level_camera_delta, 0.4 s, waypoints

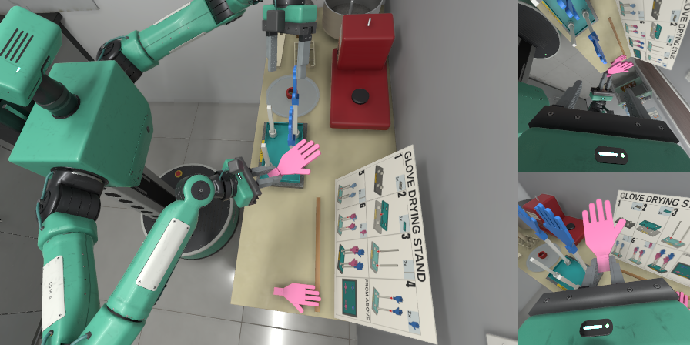R -44 622 262, 77 52 36, 45 -5 -89, 21. L 2 453 443, -10 84 -54, 68 -34 -65, 81. Base. Camera 1739, -12 91 40, 99 13 0

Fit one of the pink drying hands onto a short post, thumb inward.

R489432553483466475480 L501501498500500500500 B500500500
